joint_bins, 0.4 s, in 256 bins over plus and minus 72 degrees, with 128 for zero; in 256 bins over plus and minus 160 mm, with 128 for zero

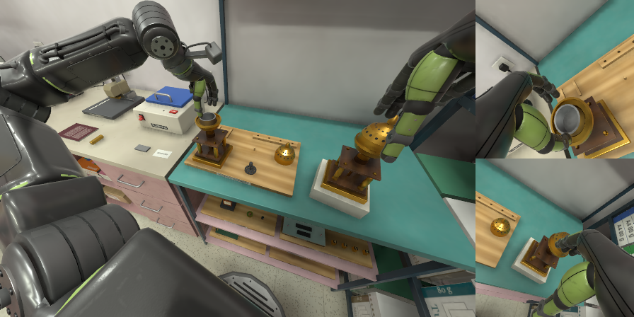R joints 138 28 -84 110 -77 97 -96, 358 -48 1196, 0 0 -100, 100 0 0, 96, tips 15 -12 123, 21 106 124, 4 106 125, -13 107 122, -28 104 102. L joints 145 74 -119 117 84 -82 50, 434 351 1083, 0 2 -100, -99 -17 -1, 58, tips 15 -10 124, 24 -84 125, 7 -83 126, -10 -41 66, -22 -39 59. Torso joints 357. Camera 91 42 1326, 60 35 -72, 50 -87 0

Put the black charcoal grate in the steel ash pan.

128 128 128 128 128 128 128 255 128 128 128 128 128 128 128 128 128 128 128 128 128 128 128 123 112 133 135 130 129 150 69 128 118 128 128 136 128 128 136 128 128 128 128 128 128 128 128
